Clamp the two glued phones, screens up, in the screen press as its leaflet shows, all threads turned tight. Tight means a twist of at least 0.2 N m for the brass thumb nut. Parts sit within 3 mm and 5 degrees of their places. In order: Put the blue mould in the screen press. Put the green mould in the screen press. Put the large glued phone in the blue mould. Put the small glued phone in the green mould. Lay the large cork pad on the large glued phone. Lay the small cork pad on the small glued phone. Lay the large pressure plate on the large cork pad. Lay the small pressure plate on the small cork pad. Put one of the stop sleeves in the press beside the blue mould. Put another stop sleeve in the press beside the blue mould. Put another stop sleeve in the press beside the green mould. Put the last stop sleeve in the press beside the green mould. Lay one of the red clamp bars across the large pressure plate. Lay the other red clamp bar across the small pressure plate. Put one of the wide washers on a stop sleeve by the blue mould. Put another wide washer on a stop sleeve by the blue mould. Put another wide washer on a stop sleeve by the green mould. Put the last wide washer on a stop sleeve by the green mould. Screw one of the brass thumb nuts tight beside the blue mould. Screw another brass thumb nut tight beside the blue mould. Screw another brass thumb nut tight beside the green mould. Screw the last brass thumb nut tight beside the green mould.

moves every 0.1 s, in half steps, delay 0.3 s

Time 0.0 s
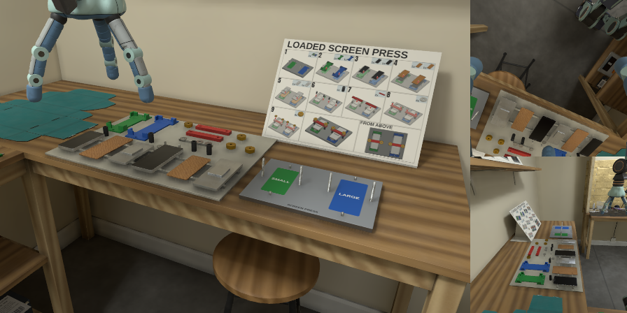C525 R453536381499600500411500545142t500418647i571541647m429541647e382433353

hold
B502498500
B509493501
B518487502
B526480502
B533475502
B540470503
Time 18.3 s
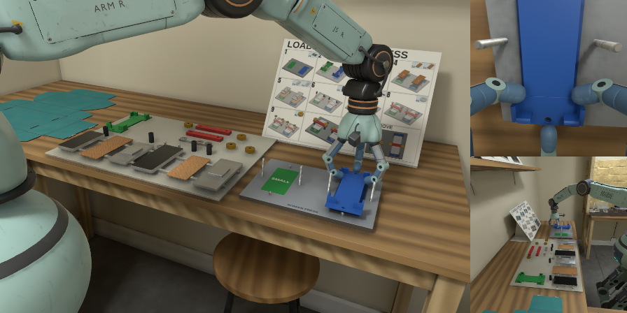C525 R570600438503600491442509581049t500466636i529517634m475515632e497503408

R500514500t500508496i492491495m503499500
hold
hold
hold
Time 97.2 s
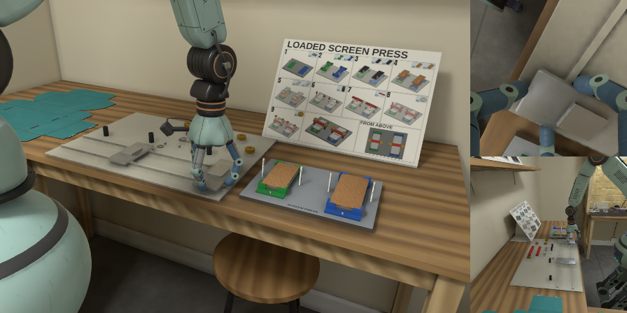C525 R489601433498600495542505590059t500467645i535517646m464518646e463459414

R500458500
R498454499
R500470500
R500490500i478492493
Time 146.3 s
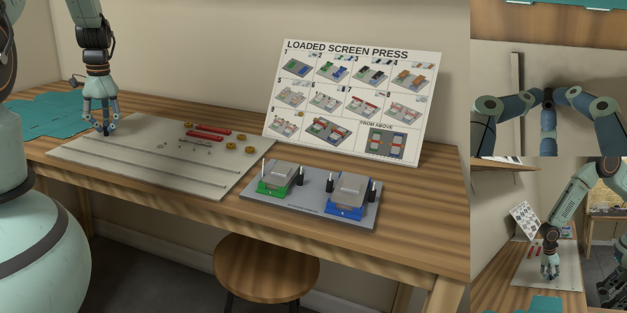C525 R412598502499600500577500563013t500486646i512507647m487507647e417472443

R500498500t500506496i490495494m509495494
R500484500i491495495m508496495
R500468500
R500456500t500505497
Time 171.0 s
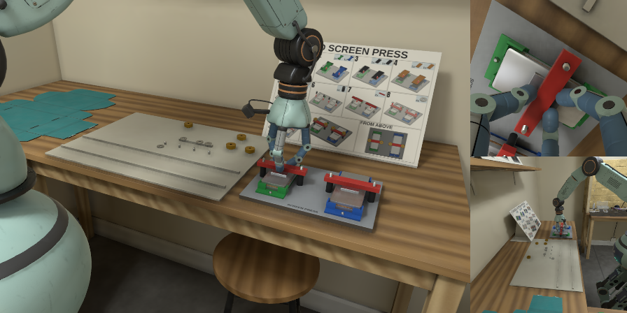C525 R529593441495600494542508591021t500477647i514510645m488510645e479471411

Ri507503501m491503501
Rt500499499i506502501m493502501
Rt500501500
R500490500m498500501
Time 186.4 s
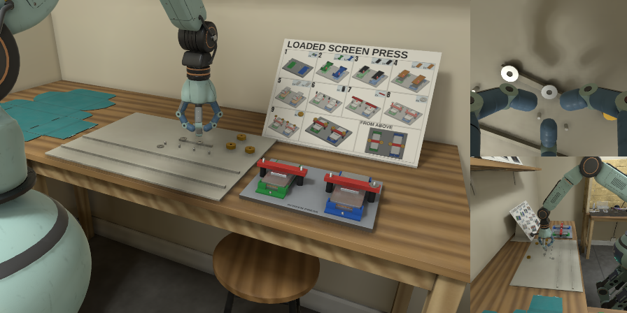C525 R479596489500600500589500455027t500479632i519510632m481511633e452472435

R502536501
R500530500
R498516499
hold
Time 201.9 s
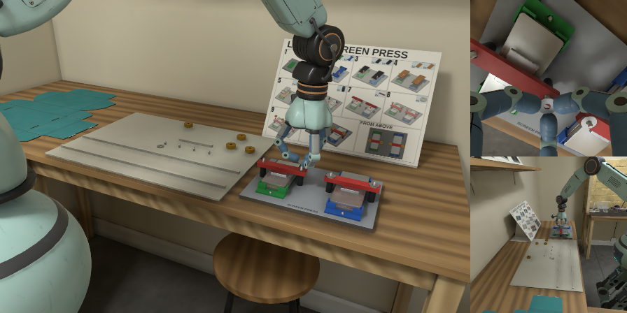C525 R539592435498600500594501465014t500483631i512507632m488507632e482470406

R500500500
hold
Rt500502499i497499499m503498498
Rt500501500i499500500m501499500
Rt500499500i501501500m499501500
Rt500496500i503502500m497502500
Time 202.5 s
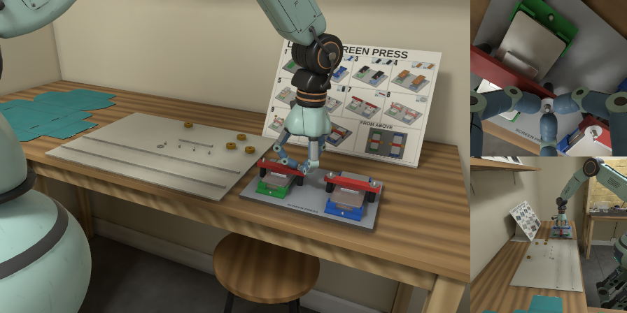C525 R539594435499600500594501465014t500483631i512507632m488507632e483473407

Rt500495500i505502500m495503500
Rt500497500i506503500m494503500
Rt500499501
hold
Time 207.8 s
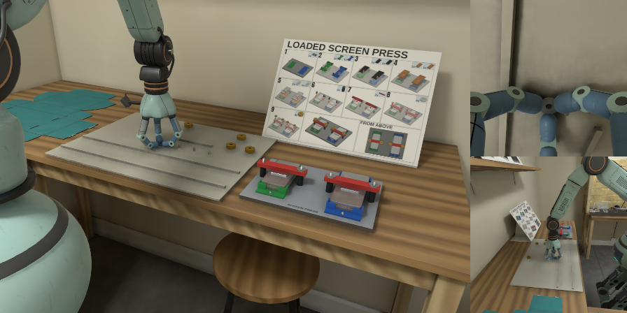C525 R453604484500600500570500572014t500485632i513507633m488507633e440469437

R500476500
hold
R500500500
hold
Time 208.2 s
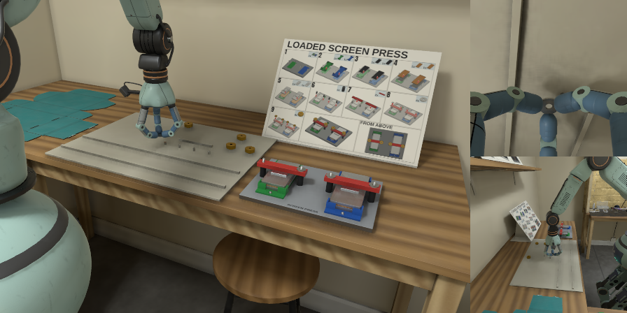C525 R453596484500600500570500572014t500485632i513507633m488507633e439464434

R504498498
R525490486
R549482471
R570474459
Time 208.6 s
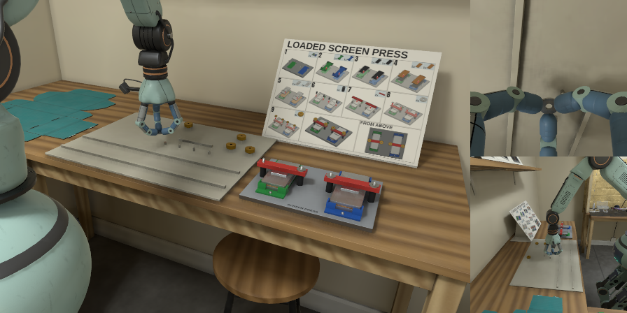C525 R453595484500600500570500572014t500485632i513507633m488507633e439464433

R579472453
R586472450
R590476448
R588482447
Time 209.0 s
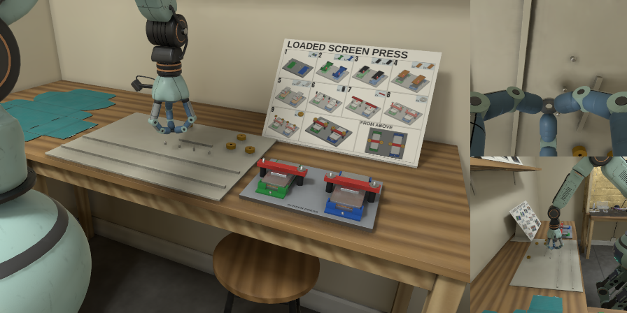C525 R465591477500600500570500572014t500485632i513507633m488507633e443461429

R588488447
R591494446
R593498447
R593500447
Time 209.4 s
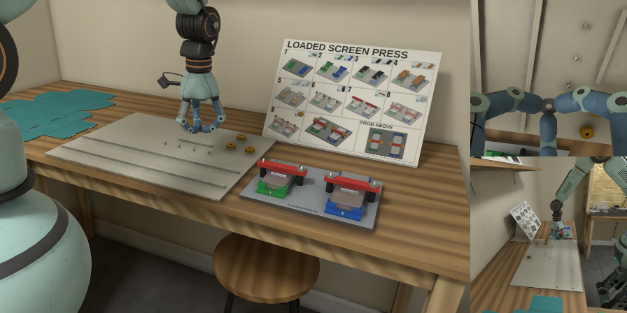C525 R483586465500600500570500572014t500485632i513507633m488507633e451457421

R590500448501500498500
R581500449
R574502457
R554508467
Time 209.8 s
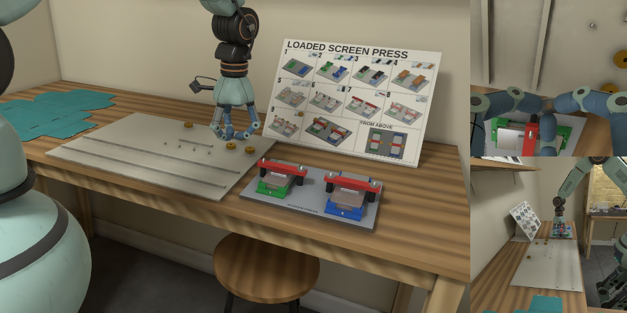C525 R503586454500600500570500572014t500485632i513507633m488507633e461458415

R540514477
R520510489
hold
hold
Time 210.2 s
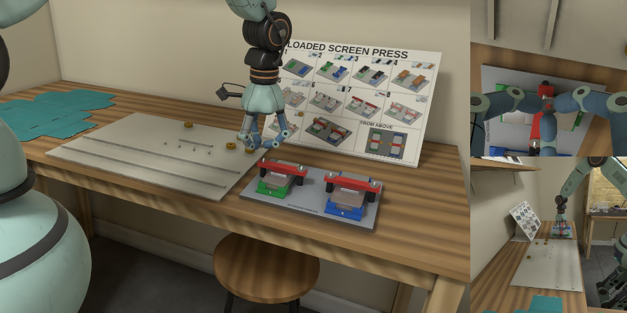C525 R517587445500600501570500572014t500485632i513507633m488507633e469460410

hold
R499504497
R499508497
R499516497
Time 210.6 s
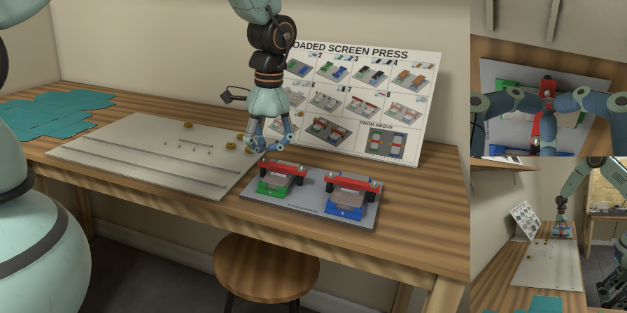C525 R519588444500600501570499572014t500485632i513507633m488507633e470461410

R500524500
R500528500
R500526500
R500516500
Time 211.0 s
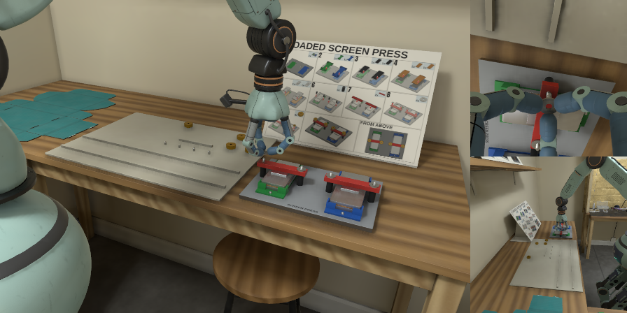C525 R519590444500600501570499572014t500485632i513507633m488507633e471462411

R500504500
hold
hold
Rt500502499i496499497m503497497
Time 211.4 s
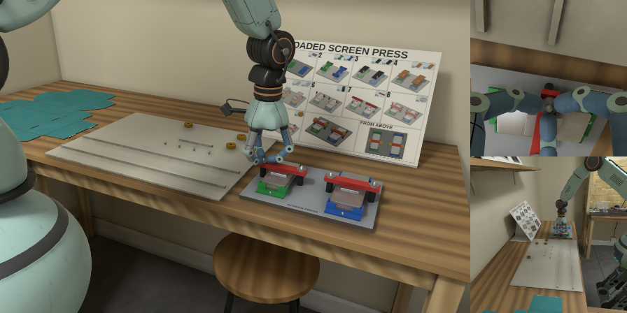C525 R519595444500600501570499572014t500485632i513507633m488507633e473465412

Rt500501500i499500499m501499499
Rt500499500i501501500m499501500
Rt500497500i503502500m497502500
Rt500495499i504502500m496503500
Rt500496500m496503500
hold
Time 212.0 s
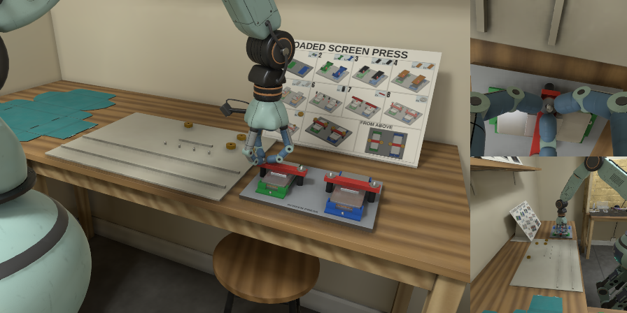C525 R519594444500600501570499572014t500485633i513508632m487507632e473465412

hold
R500498500
R500480500
R500462500
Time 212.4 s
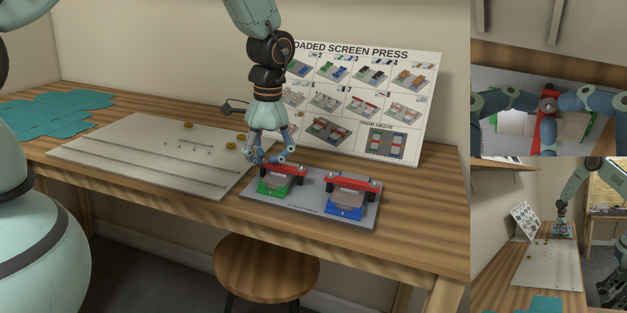C525 R519594444500600501570499572023t500480632i517510632m483510632e473465412

R500452500
R500456500
R500472500
hold
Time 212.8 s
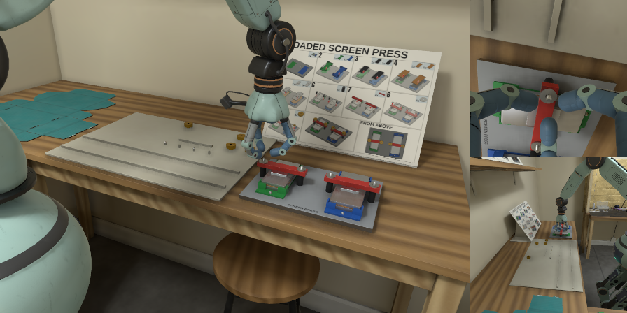C525 R519589444500600501570499572024t500480632i517510632m483510632e471463411

hold
hold
Rt500498502i502502502m498501502
Rt500485511i514508511m486508511
Rt500463517i533519517m467519517
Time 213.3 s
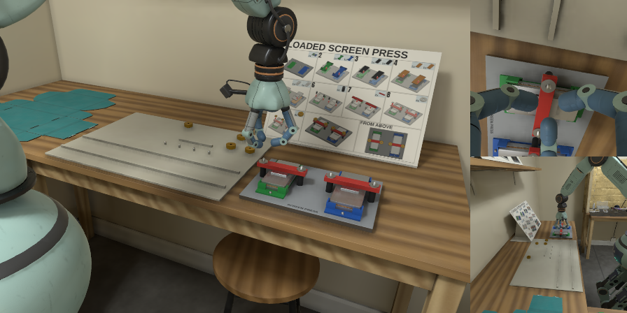C525 R519584444500600501570499572024t500480632i517510632m483510632e469459409

Rt500452513i547527512m453527512
Rt500455504i542524504m458524504
Rt500470498
hold
hold
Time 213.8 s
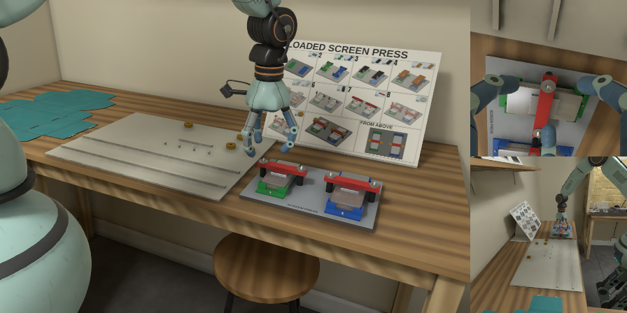C525 R519584444500600501570499572088t500448649i545526649m455526649e469459409

hold
R498486510500466500500t500512500i490494500m510494500
R495476525500430500500
R492482543500418500500t500511499i491495499m509495499
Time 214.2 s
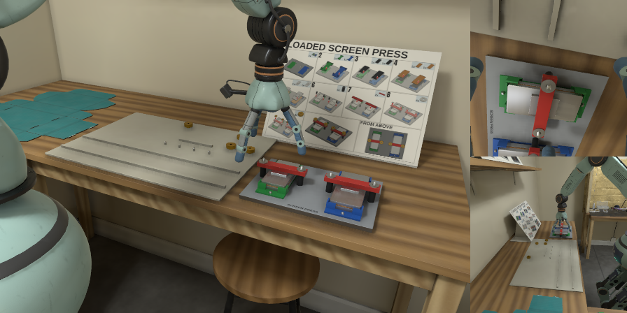C525 R519584444500600501570499572142t500418647i571541647m430541647e469459409

R490492556498416499500t500507499i492496499m507496499
R488500570498418499500t500506499i491495499m508495499
R484504579500416500500t500505500i490494500m509494500
R483514581500418500500t500506500i490494500m510494500
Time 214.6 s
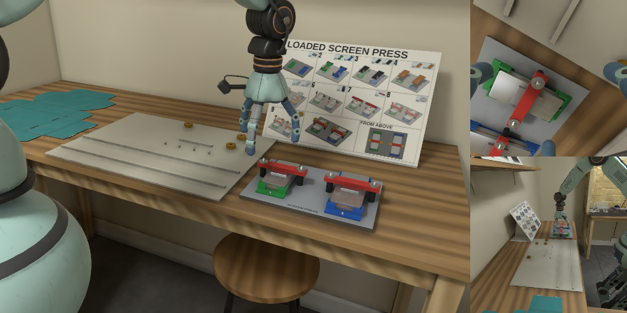C525 R518581449500600501535499594124t500430647i561535647m439535647e467459410

R486524576500418500500t500507500i489494500m510494500
R488536562500416500500t500508500i489494500m510494500
R490540549501418498500t500508500i489494500m510494500
R493538534501418498500t500508500i490494500m510494500
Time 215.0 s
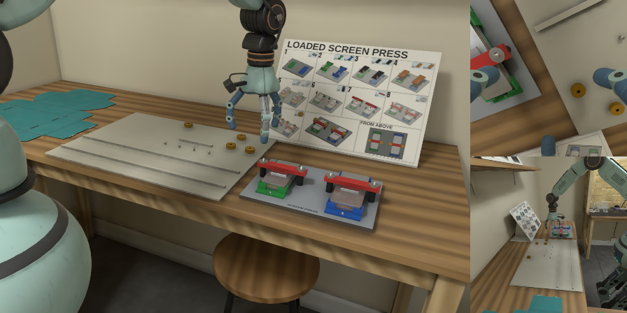C525 R515582465500600500474500597105t500437647i550529647m449529647e466465418

R496532524501422498500t500508500i490494500m511494500
R499518512501452498500t500508500i490494500m511494500
R499504504500482500500t500511500i490494500m511494500
Rt500512500i490494500m511494500
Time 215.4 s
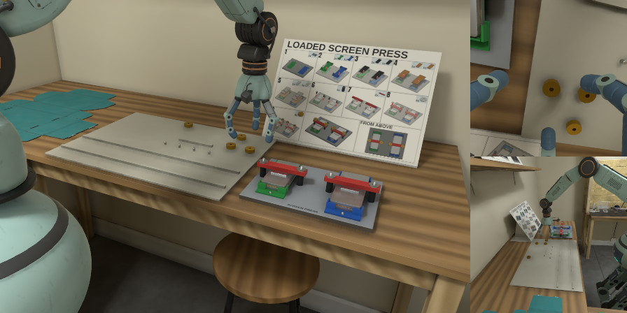C525 R513590476500600499422500563080t500446647i538522647m460522647e467474426

Rt500512500i496497500m505497500
Rt500512500i496497500m505497500
Rt500512500i497498500m503498500
Rt500504499i493496498m507496498
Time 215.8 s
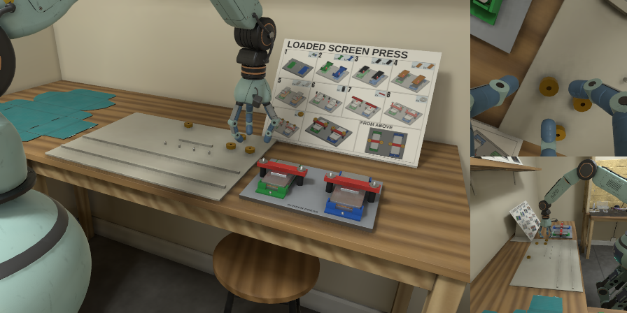C525 R513592478500600499410500544054t500458647i527515647m473516647e468476427

Rt500513495i480489491m520488491
Rt500505499i494497498m506497498
Rt500515495i486492493m515492492
Rt500497503i511506505m489506505
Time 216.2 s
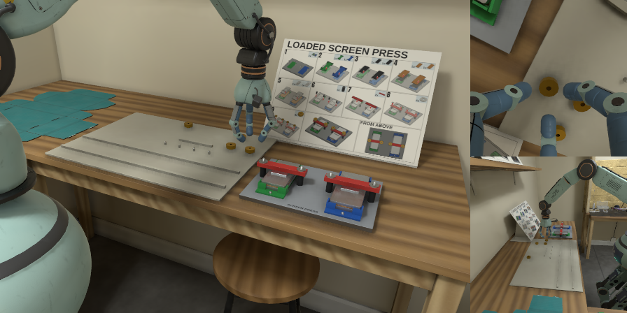C525 R513592478500600500410500544037t500472647i522512646m478513647e468476427

hold
Ri512507505
hold
hold
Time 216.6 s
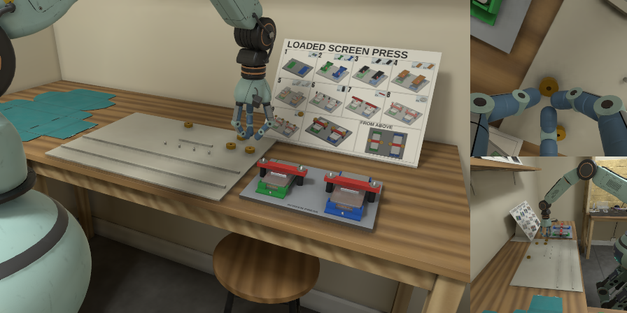C525 R513592478500600500410500544010t500482643i510505641m491505641e468476427

hold
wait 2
R500522500
R500542500
R499544502
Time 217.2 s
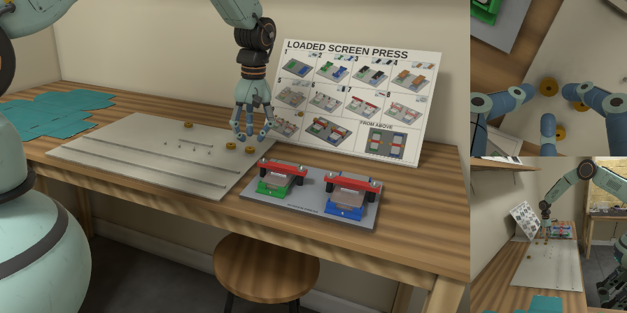C525 R513592478500600500410500544034t500475647i522512646m478512647e468476427

R499534502
R500522500
hold
hold
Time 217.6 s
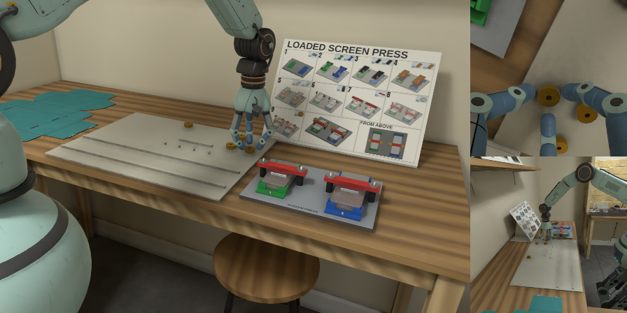C525 R513599478500600499410500544034t500475647i522512646m478512647e469480429

Rt500505500i496498500m505497500
hold
Rt500506500i496498500
Rt500506500i496498500m505497500
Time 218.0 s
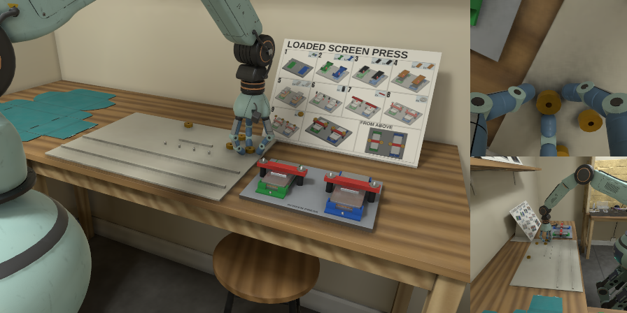C525 R513601478500600500410500544034t500475647i522512646m478512647e470482429

Rt500503500i496498500m501500500
Rt500503498i496498498m505497497
Rt500507496i491495495m510494494
Rt500511495i487492493m515491492
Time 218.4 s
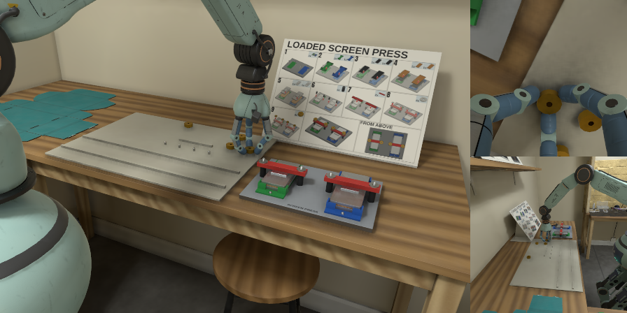C525 R513601478500600500410500544025t500481647i518511647m483510647e470482429

R500498500t500511495i487492493m514492493
R500482500
R500466500
R500454500m512492494
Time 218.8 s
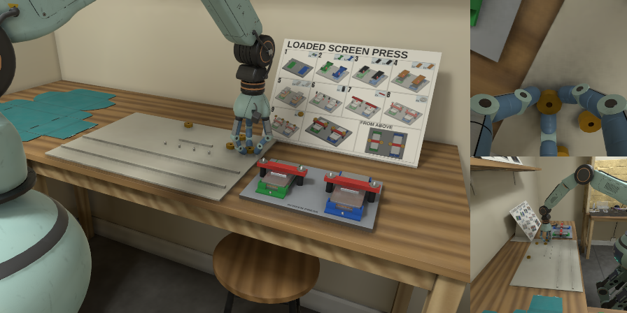C525 R513601478500600500410500544022t500481646i517510646m484509646e470482429

R500452500
R500468500
hold
hold
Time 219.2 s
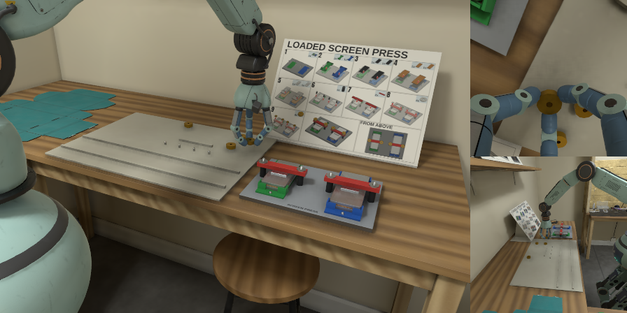C525 R513594478500600500410500544022t500482646i517509646m485510646e468478428

Ri486494493
hold
R507486493500496500500
R521464480500492500500
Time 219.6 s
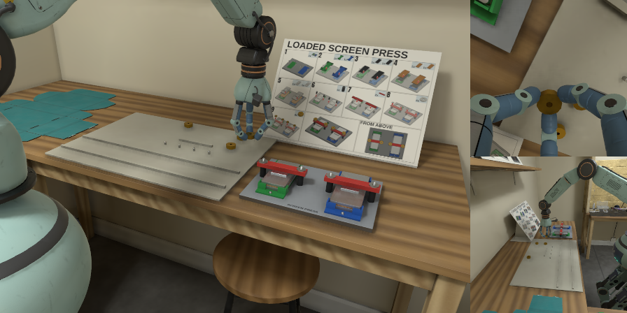C525 R513591478500600500410500544022t500482646i517509646m485510646e467475427

R537454465502488501500
R549462451500486500500
R561476440500486500500
R570490431500486500500
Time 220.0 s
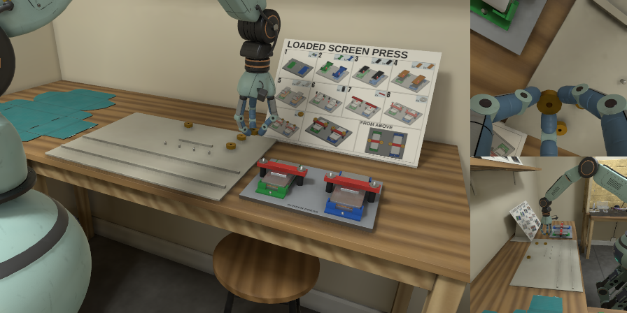C525 R516586475500600500409500541022t500482646i517510646m484509646e468473425

R576498429500486500500
R577500427498486499500
R575500428498486499500
R573500427500486500500
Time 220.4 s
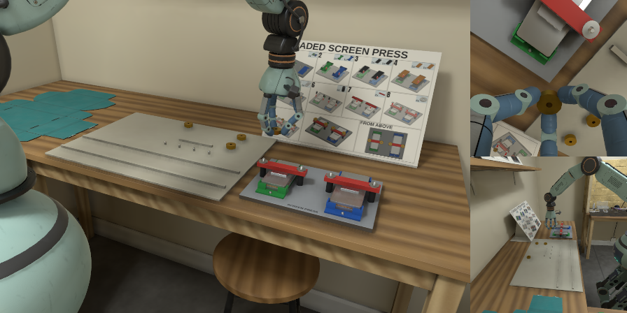C525 R529582462500600500405500531022t500482646i517510646m484509646e473470417

R576500426501486498500
R576500426499486497500
R576500426498486499500
R576500426500486500500m512491493
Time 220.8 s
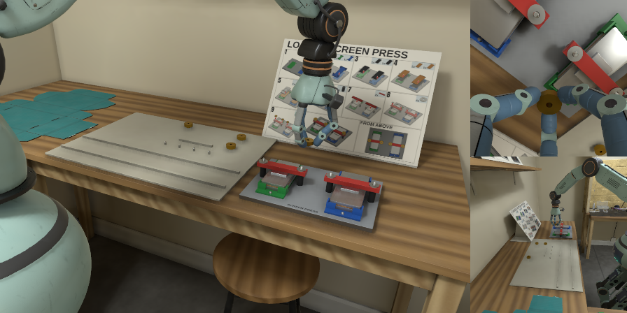C525 R545582446499600500402499520022t500482646i517510646m484509646e481473410

R572500431500486500500
R566500436498486499500
R554504447498486499500
R543508459499488497500
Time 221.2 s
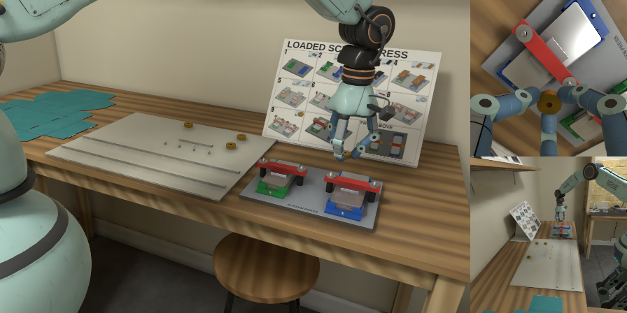C525 R562582429499600501400499510022t500482646i517510646m484509646e490478402

R527508475501492498500
R510504490500496500500
hold
hold
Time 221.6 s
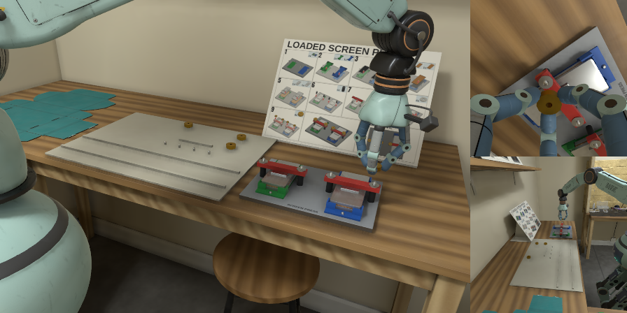C525 R572583419500600500400500500022t500482646i517510646m484509646e496485396

R502502504
R504506508
R503516507
R499524502
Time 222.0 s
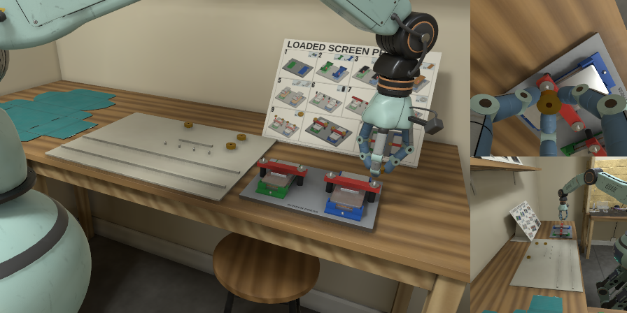C525 R573583418500600500400500499022t500482646i517510646m484509646e497486395

R498526499
R500524500501508498500
R500516500500546500500
R500506500500586500500
